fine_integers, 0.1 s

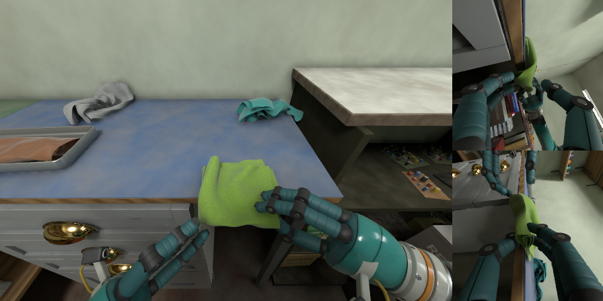R 326 -65 829, 52 85 -4, 7 0 100, 1, tips 0 -12 147, 12 6 148, -12 7 148. L 297 49 811, 65 -72 23, -33 0 94, 44, tips 0 31 146, 12 -30 147, -12 -30 146. Base. Head 0 40. Camera 193 0 1054, 77 0 -64, 0 -100 0
32633,-6540,82893,6207,19538,19130,96,0,-1172,14709,1152,557,14844,-1151,711,14773,29739,4903,81118,13474,3389,8259,4391,0,3098,14559,1152,-2998,14656,-1152,-3008,14637,0,0,0,-4,6987

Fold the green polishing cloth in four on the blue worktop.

32641,-6537,82873,6217,19541,19132,0,0,613,13923,1151,-938,14141,-1151,-583,14201,31011,3664,80928,13396,3208,8364,4407,0,3156,14555,1151,-3084,14648,-1151,-3016,14631,8,19,5,0,6981
